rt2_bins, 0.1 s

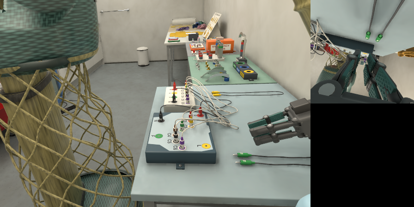R 616 -462 88, -84 33 -44, -38 -93 1, 19. Base. Camera 290 -896 424, 10 90 -43, 99 -15 -7

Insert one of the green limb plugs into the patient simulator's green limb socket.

0 128 128 121 130 132 130 211 128 128 128
